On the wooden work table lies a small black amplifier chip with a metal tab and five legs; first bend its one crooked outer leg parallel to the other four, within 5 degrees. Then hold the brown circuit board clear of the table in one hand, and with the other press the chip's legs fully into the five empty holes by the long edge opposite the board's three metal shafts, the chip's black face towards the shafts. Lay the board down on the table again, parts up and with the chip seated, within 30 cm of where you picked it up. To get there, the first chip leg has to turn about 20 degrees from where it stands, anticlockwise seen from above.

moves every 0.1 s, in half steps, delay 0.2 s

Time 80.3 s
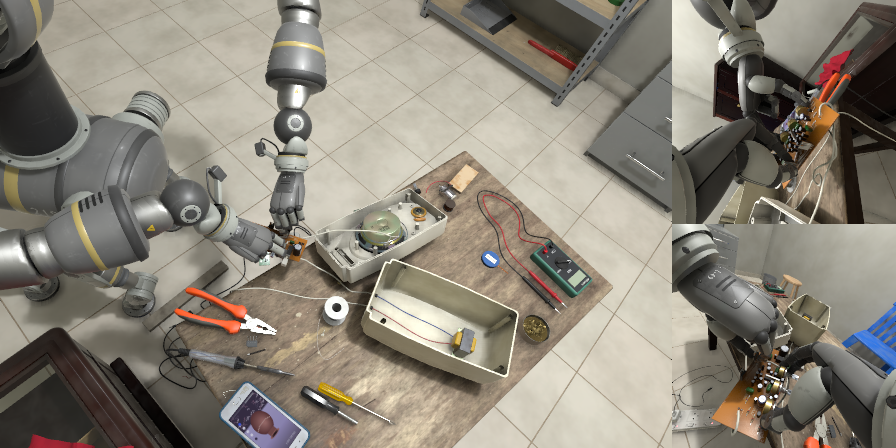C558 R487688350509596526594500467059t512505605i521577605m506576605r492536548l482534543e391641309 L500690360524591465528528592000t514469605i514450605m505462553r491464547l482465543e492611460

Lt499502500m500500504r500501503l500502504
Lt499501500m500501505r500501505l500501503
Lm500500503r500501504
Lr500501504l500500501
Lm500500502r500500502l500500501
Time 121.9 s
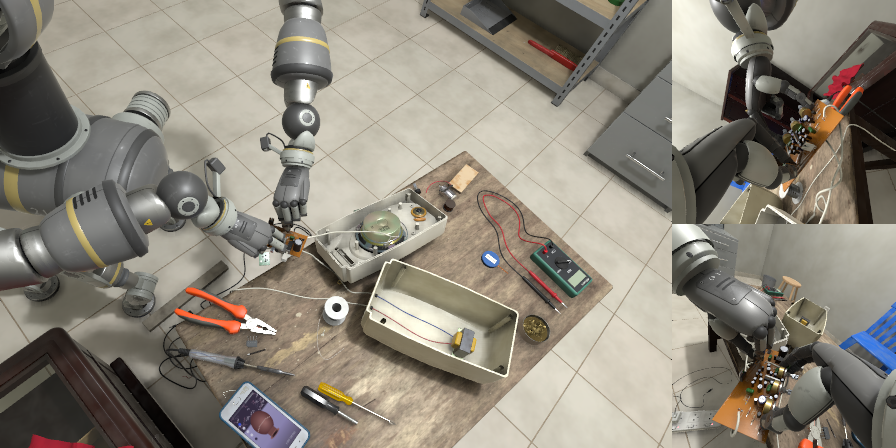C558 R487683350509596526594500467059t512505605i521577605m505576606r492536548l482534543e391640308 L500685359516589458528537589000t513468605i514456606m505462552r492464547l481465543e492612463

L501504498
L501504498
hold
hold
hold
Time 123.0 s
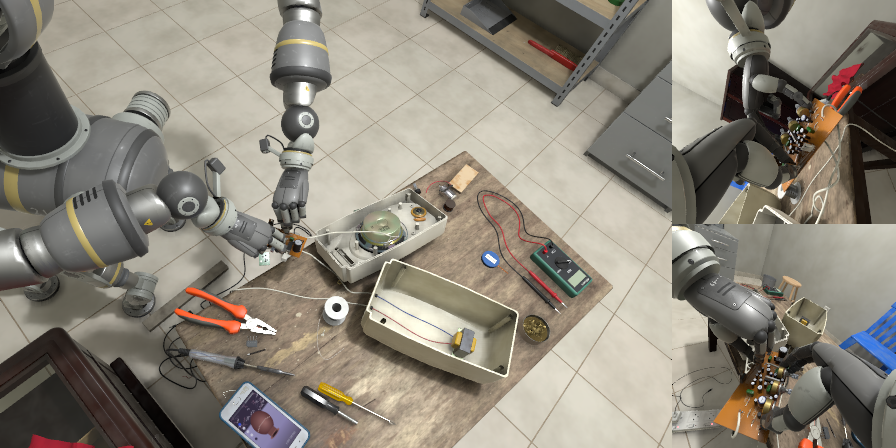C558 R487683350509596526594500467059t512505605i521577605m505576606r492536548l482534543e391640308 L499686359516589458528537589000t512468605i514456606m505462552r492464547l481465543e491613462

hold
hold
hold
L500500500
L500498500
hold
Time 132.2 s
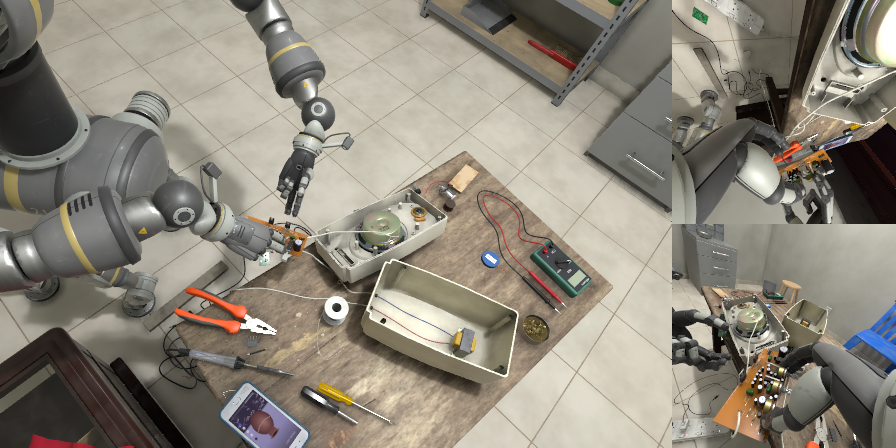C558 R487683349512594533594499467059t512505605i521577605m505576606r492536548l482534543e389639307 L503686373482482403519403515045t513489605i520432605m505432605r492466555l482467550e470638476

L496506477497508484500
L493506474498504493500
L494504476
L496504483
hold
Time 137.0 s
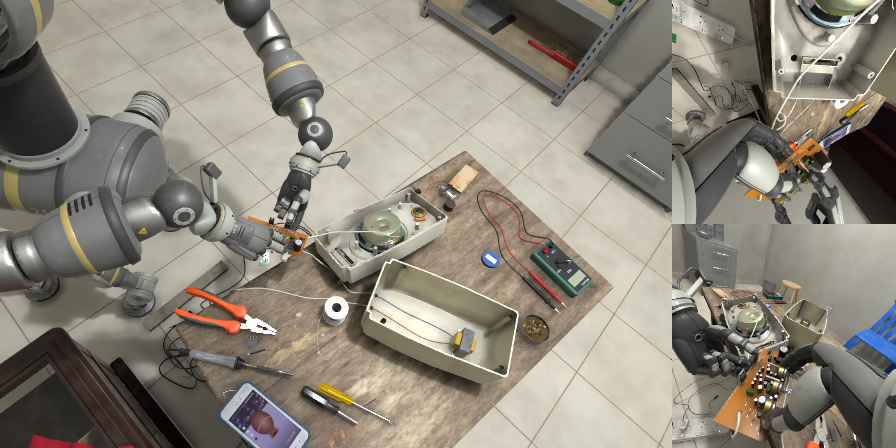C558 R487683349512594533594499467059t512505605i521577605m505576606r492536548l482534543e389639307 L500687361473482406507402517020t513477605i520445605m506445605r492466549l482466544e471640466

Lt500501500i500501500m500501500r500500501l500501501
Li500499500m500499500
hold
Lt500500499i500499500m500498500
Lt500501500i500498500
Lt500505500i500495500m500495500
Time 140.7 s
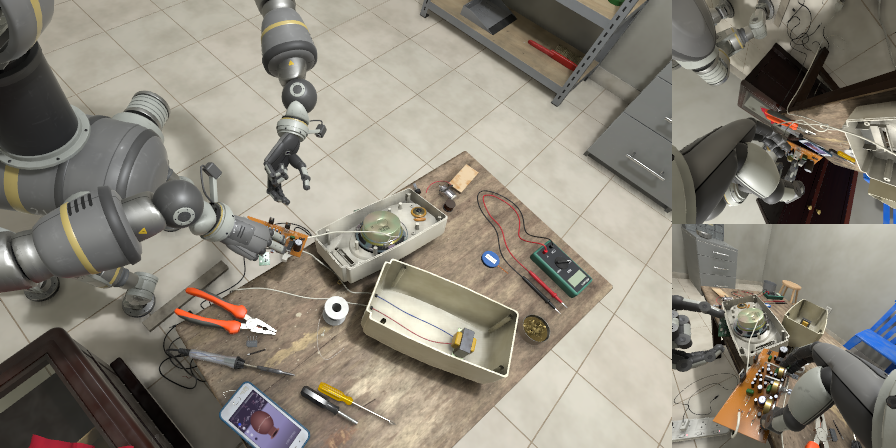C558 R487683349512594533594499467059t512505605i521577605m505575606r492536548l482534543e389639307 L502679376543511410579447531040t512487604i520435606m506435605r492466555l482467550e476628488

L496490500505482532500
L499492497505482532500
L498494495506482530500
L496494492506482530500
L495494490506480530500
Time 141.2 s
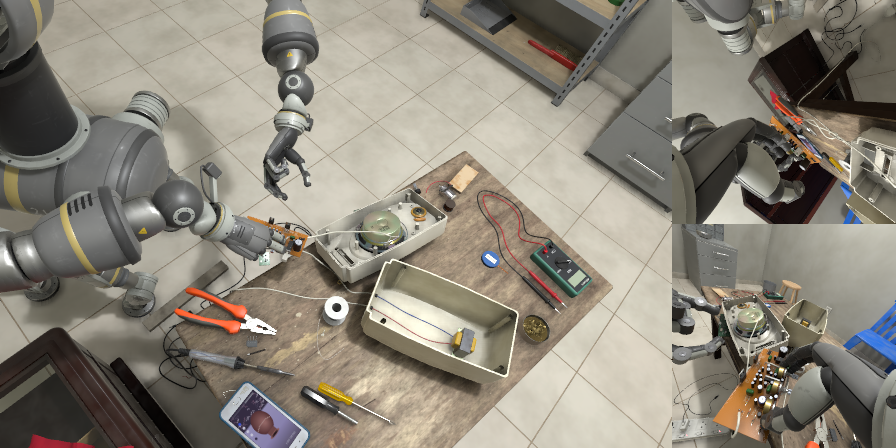C558 R487683349512594533594499467059t512505605i521577605m505575606r492536548l482534543e389639307 L502677376552529420585470544040t512487604i520435606m506435605r492466555l482467550e481621488

L497496490506480530500
L497496490505482532500
L497496490505482532500
L497496490506482530500
L497494490506482530500
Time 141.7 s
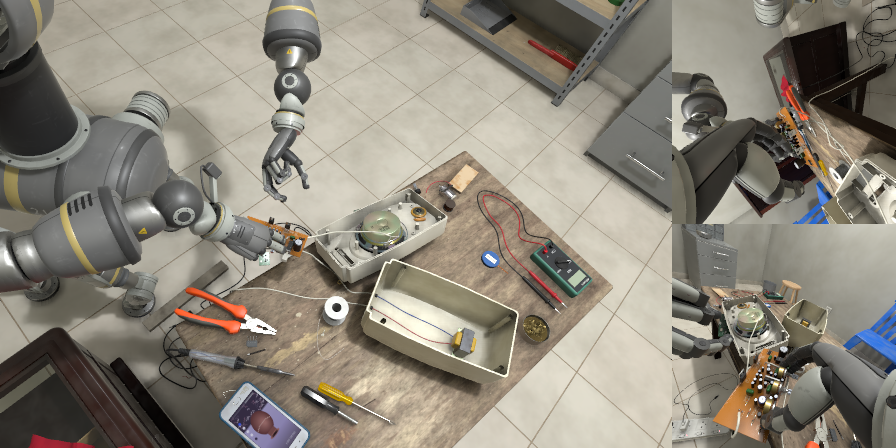C558 R487683349512594533594499467059t512505605i521577605m505575606r492536548l482534543e389639307 L501676374554549432581491558040t512487604i520435606m506435605r492466555l482467550e488613483

L498494493506482530500
L499496491506482530500
L499496491505480532500
L499496491505480532500
L497494490506482530500
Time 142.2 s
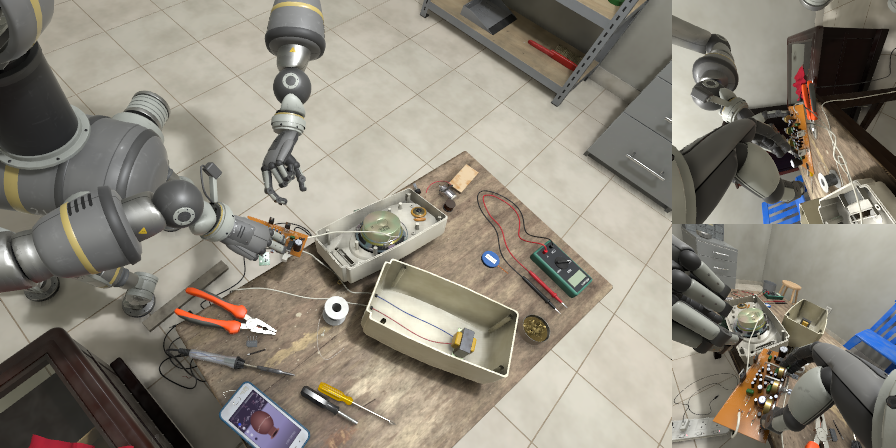C558 R487683349512594533594499467059t512505605i521577605m505576606r492536548l482534543e389639307 L500676372548567444570510571040t512487604i520435606m506435605r492466555l482467550e492606478

L500494489506482530500
L499496491506482530500
L501496492506482530500
L499496491505482532500
L499496491504482529500
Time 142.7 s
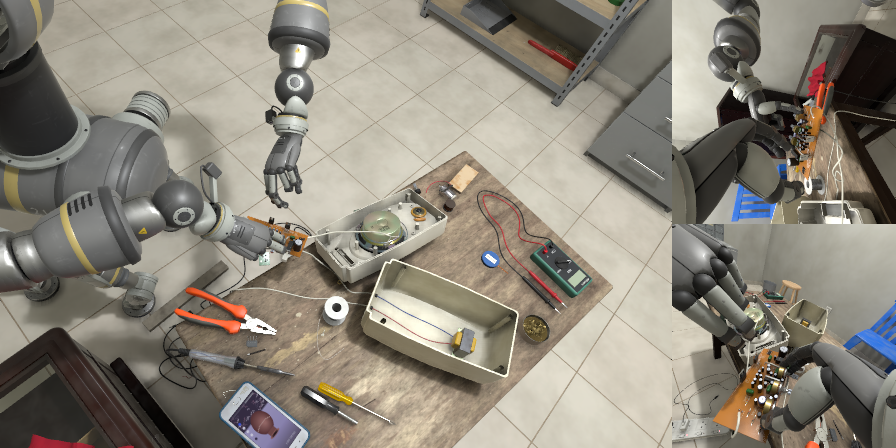C558 R487683349512594533594499467059t512505605i521577605m505576606r492536548l482534543e389639307 L499675370535582455551523583040t512487604i520435606m506435605r492466555l482467550e495600472

L498498493504484525500
L500498494503486520500
L500498496503490516500
L501500498503494510500
hold
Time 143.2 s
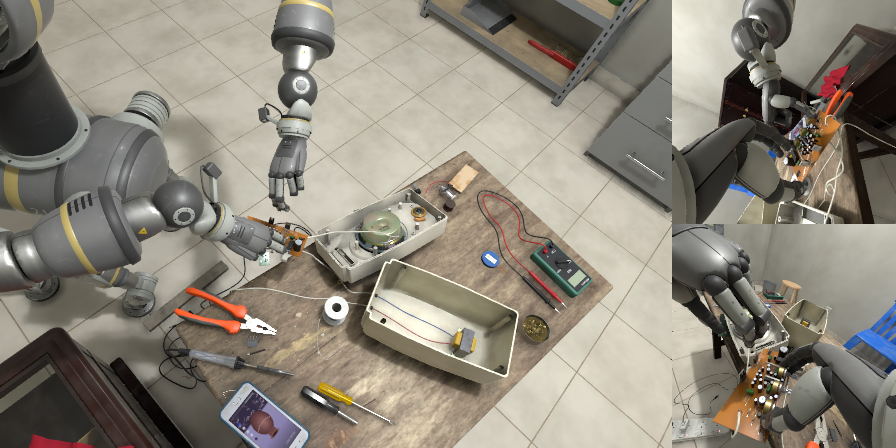C558 R487683349512594533594499467059t512505605i521577605m505575606r492536548l482534543e389639307 L499674368520591463531530590040t512487604i520435606m506435605r492466555l482467550e497598469

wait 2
Lt500501500i500499500
Lt500506501i498493501m499508496
Lt500514501i496485501m498520484
Lt500519499i495480498m499525468
Lt501517498i495485497m501519467
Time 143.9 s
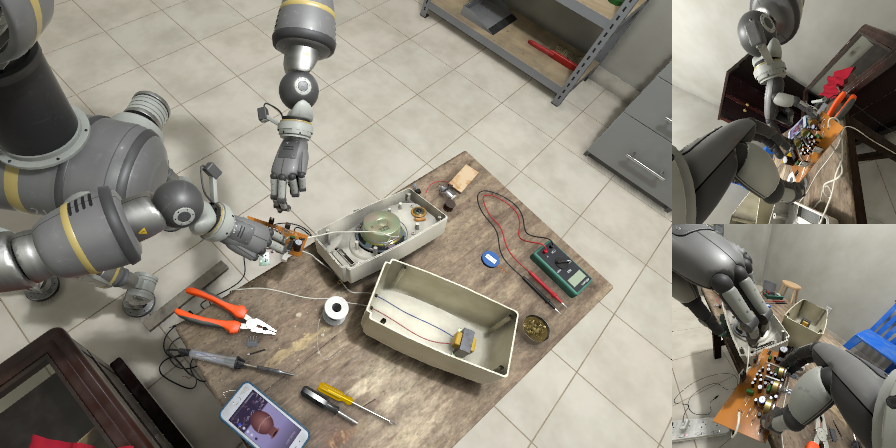C558 R487683349512594533594499467059t512505605i521577605m505575606r492536548l482534543e389639307 L499674368518591464529530591045t512494605i518426607m504445599r492466555l482467550e497597468

Lt500511498m501508476
Li498497499
Lm500500495
hold
Lt500497501i500508502
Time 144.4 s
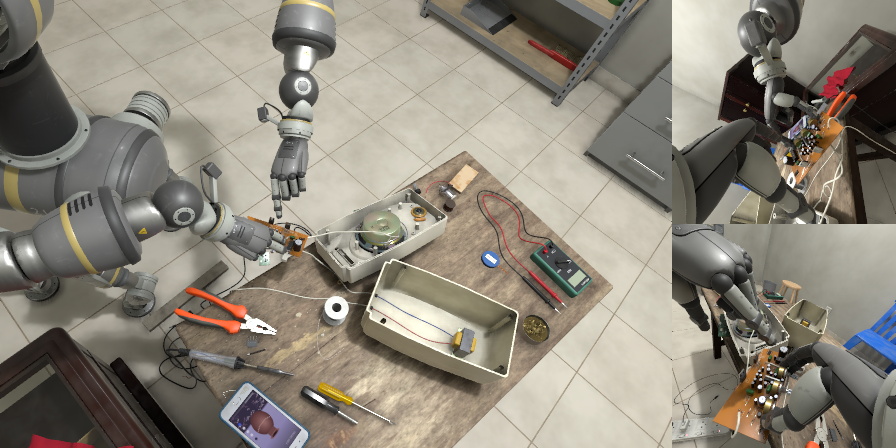C558 R487683349512594533594499467059t512505605i521577605m505576606r492536548l482534543e389639307 L499674368518591464529530591061t512511603i513411604m505463563r492466555l482467550e497597468

Lt500493501i500512501
Lt500490501i500513501
Lt500489500i500511500
Lt500490500i500510500
Lt500490500i500511500
Lt500489500i500511500
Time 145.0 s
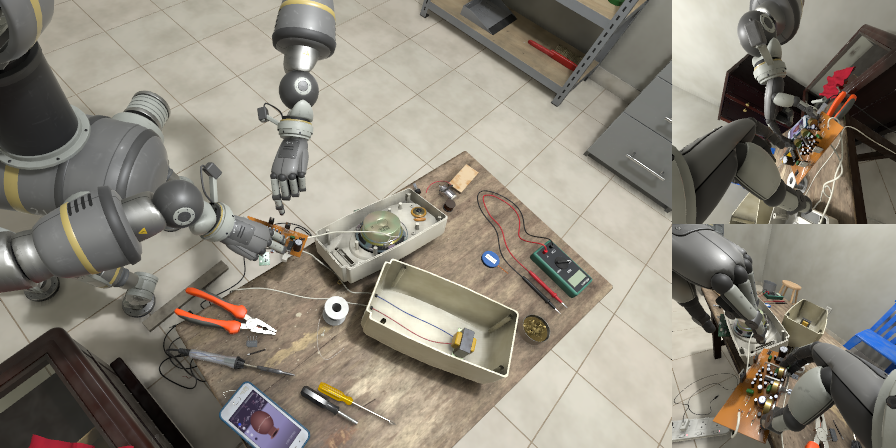C558 R487683349512594533594499467059t512505605i521577605m505575606r492536548l482534543e389639307 L499674368518591464529530591041t513499604i513428605m505463563r492466555l482467550e497597468

Lt500489500i500511500
Lt500490500i500510500
Lt500491500i500505500
Lt500491500i500504500
Lt500497500i500506499m500500499r500500499l500500499
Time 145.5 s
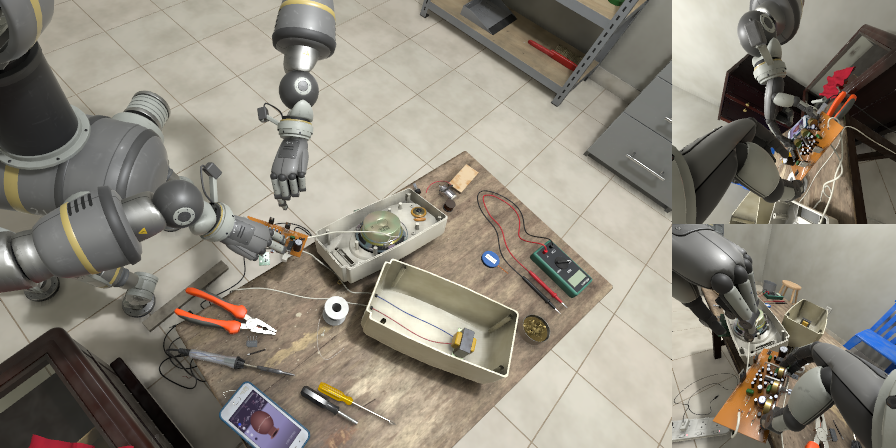C558 R487683349512594533594499467059t512505605i521577605m505575606r492536548l482534543e389639307 L499674368518591464529530591017t513483605i513444606m505463563r492466555l482467550e497597468

Li500501500m501500500r499500500l501500500
Lt500498500
L500502496i500501500
L502506490t500494498i500506498m500500498r500500498l500500498
L503512482t500499500i499500500m499500500r501500500l500499500
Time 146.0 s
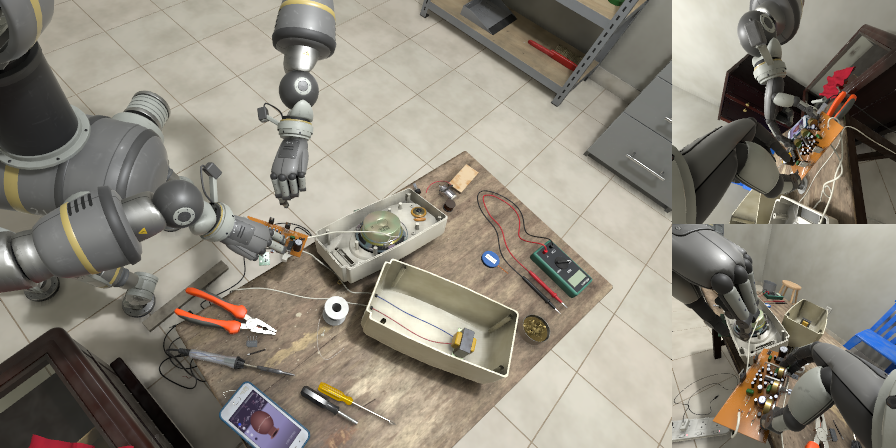C558 R487683349512594533594499467059t512505605i521577605m505575606r492536548l482534543e389639307 L499675367518591464529530591009t513477605i513447605m506463562r491466555l482467550e497597468

L503518475l500500501
L503522475t500501501r500500501l500500501
L502522477i500498500
L500522483
L498522489
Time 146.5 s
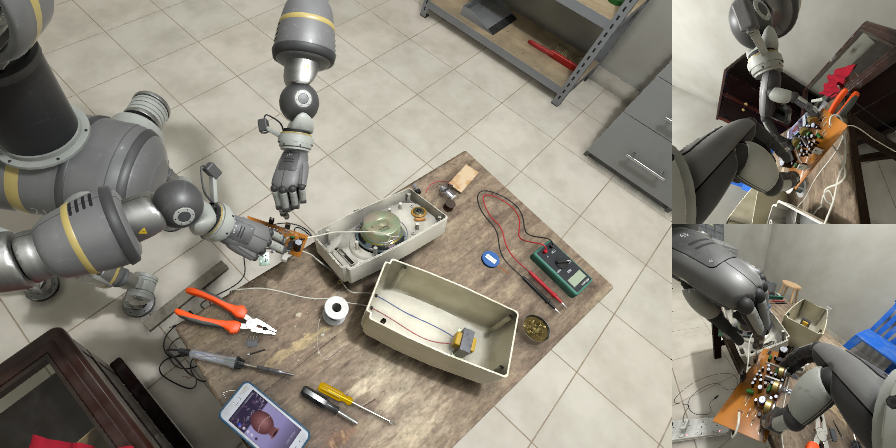C558 R487683349512594533594499467059t512505605i521577605m505575606r492536548l482534543e389639307 L500679362518591464529530591007t513475605i513448605m505463562r492466555l482467550e496602462

L498522493
L500518496
L499512497
L499508497
hold
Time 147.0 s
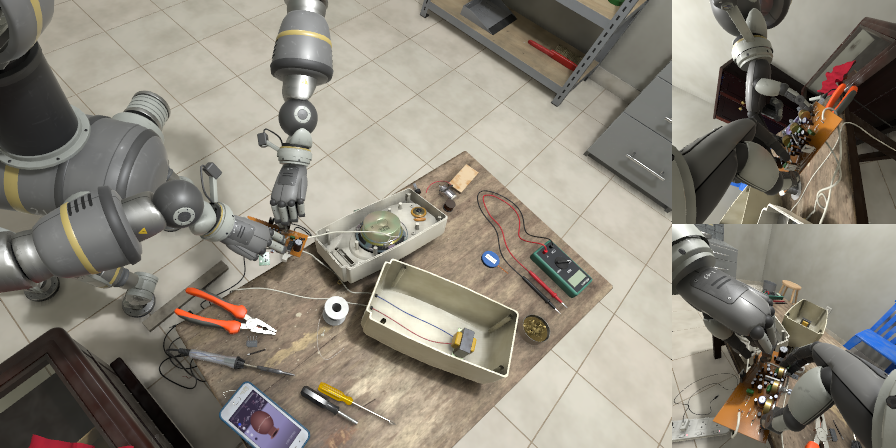C558 R487683349512594533594499467059t512505605i521577605m505575606r492536548l482534543e389639307 L499684360518591464529530591007t513475605i513447605m505463562r492466555l482467550e494606460

L500502500
hold
hold
hold
L502498501
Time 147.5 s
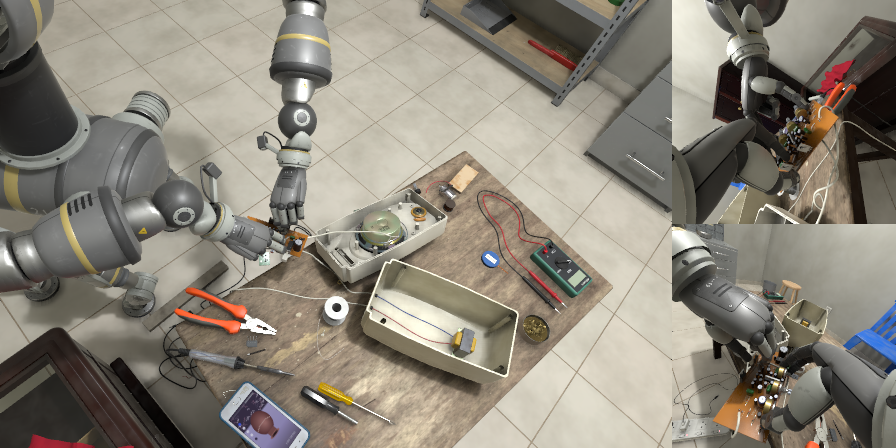C558 R487683349512594533594499467059t512505605i521577605m505575606r492536548l482534543e389639307 L499685359518591464529530591007t513475605i513447605m505463562r492466555l482467550e494607459

hold
L502498501
Lt500497500i500501500
Lt500494500i500504500
Lt500494500
Lt500494500i500504500
Lt500495500i501504500
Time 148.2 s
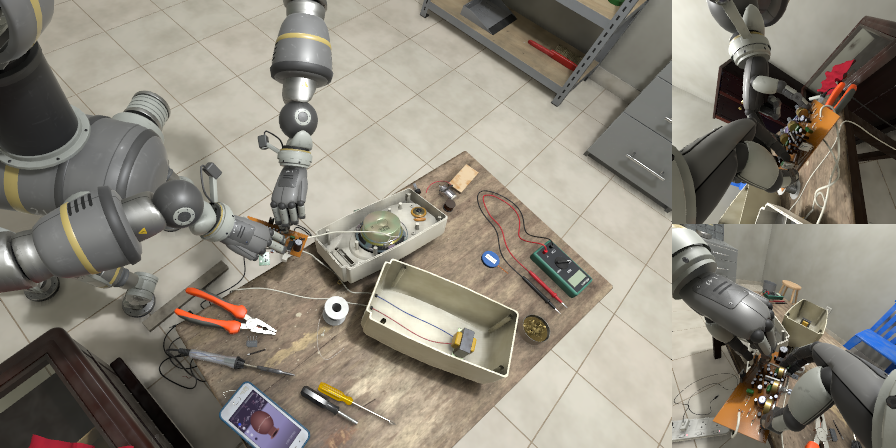C558 R487683349512594533594499467059t512505605i521577605m505576606r492536548l482534543e389639307 L499685360518591464529530591001t513470605i513450605m505463562r492466555l482467550e494607459

Lt500495499i501504500
Lt500499499i501504500
Lt500496499i500502499
Lt501492498i501506498m500500498r500500498l500500498
Lm500500497
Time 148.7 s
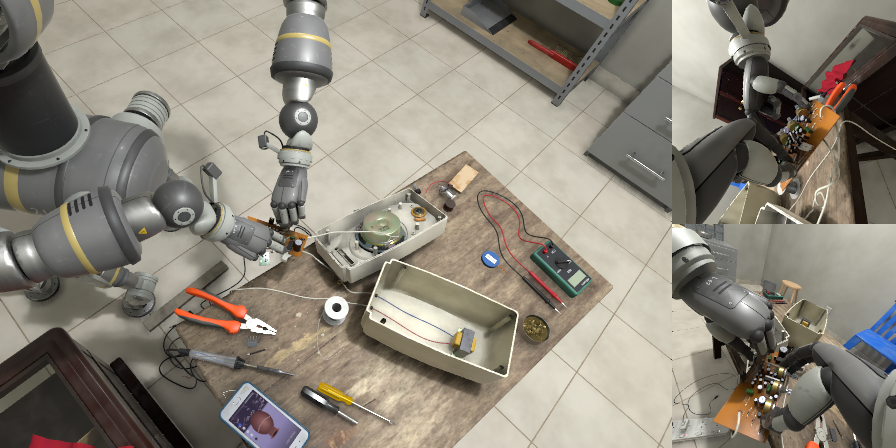C558 R487683349512594533594499467059t512505605i521577605m505576606r492536548l482534543e389639307 L499685360518591464529530591000t513468605i514453606m505463562r492466555l482467550e494607459

Lr500500497l501500498
Li500506498m500500497l501500498
Lr500500498
Lm500500497r500499498l500500498
L500498500
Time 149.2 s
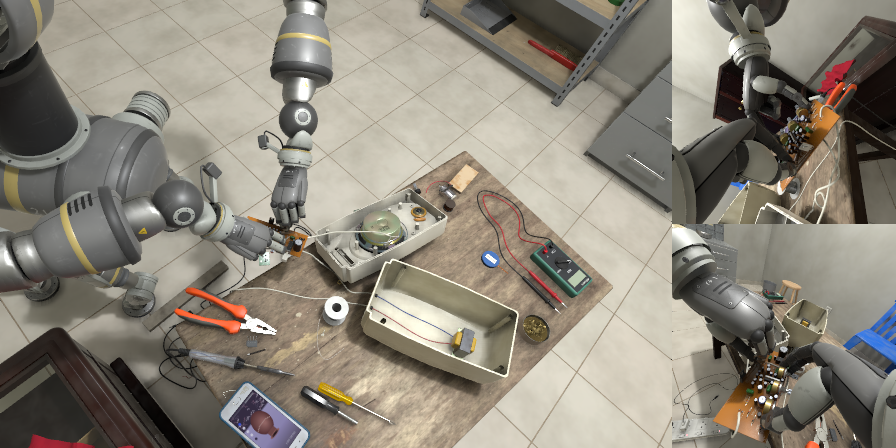C558 R487683349512594533594499467059t512505605i521577605m505576606r492536548l482534543e389639307 L499685360518591464529530591000t513466605i513453606m505463558r492466552l482467547e494607459

hold
L501498503
hold
hold
hold
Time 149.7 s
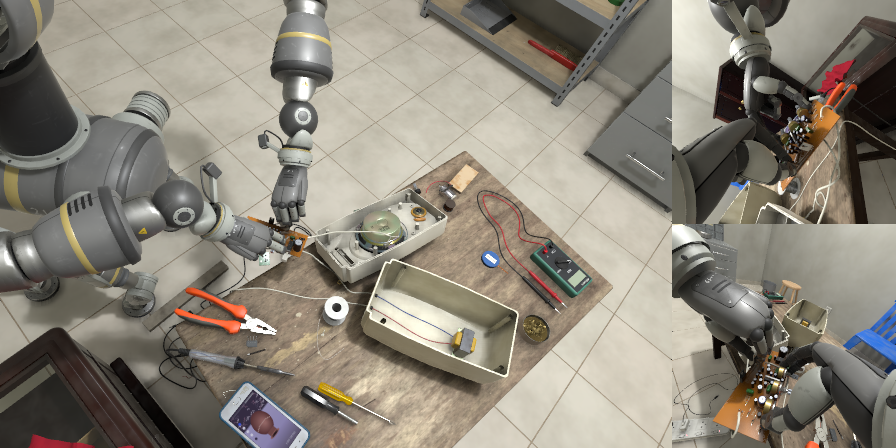C558 R487683349512594533594499467059t512505605i521577605m505575606r492536548l482534543e389639307 L500684360518591464529530591000t513466605i513453606m505463556r492466551l482467546e494606460

hold
L500496500t501490496i502510496m500500499r500499498l500499499
L499494502t501489496i502511496m500500498
L501492503t501488496i502512496l500499498
L501490503m500500498r500499498
L501486503t502488496m500499498
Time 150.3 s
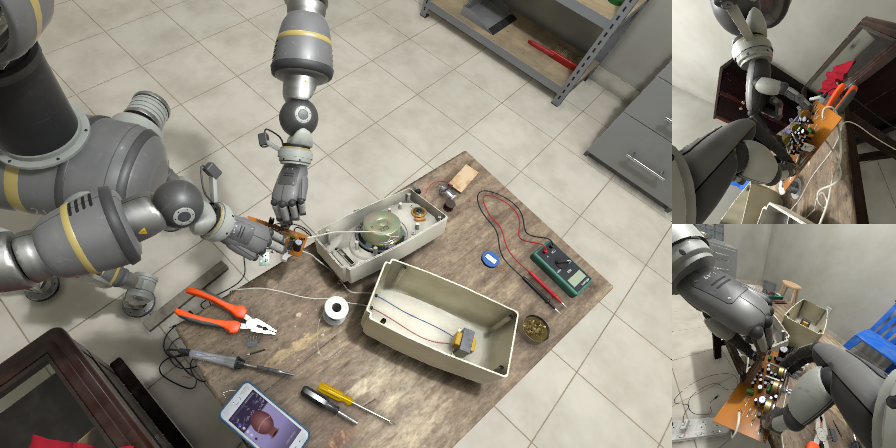C558 R487683349512594533594499467059t512505605i521577605m505575606r492536548l482534543e389639307 L499683360518591464529530591000t512466605i514453605m505463555r492465549l482466544e495605460

L501484503l500499499
L501488503
L500494500
hold
L500502500
